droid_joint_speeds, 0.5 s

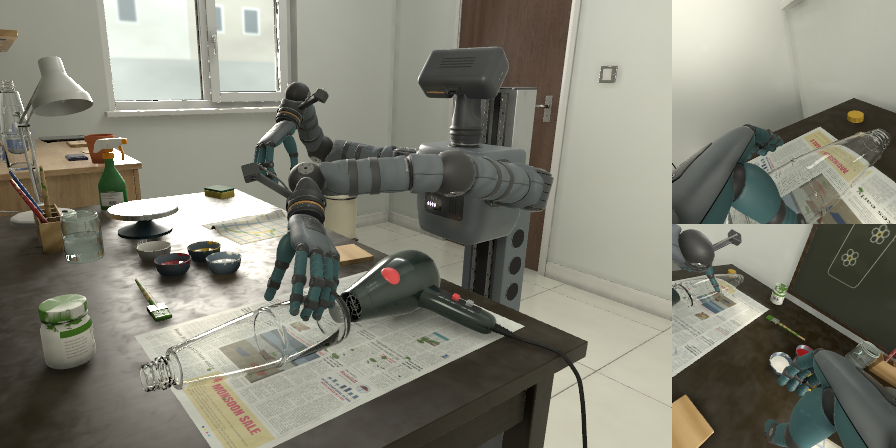R joints 97 64 -57 104 -85 89 -143, 438 -205 180, -5 25 -97, 98 20 0, 46, tips 15 17 124, 21 77 126, 4 77 125, -12 78 122, -27 80 109. L joints 105 9 -114 44 61 -86 124, 671 221 91, 46 13 -88, -12 -97 -21, 96, tips 15 12 123, 21 -106 124, 4 -106 125, -13 -107 121, -29 -104 102. Torso joints 489. Camera 977 797 392, -54 -79 -28, -82 57 1

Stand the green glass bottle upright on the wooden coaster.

[0.00, 0.00, 0.00, 0.00, 0.00, 0.00, 0.00, 0.52, 0.000, 0.000, 0.000, 0.000, 0.000, 0.000, 0.000, 0.000, 0.000, 0.000, 0.000, 0.000, 0.000, 0.000, 0.000, -0.13, -0.03, -0.13, -0.06, 0.02, 0.14, 0.11, 0.00, 0.000, 0.000, 0.000, 0.000, 0.000, 0.000, 0.000, 0.000, 0.000, 0.000, 0.000, 0.000, 0.000, 0.000, 0.000, 0.000]
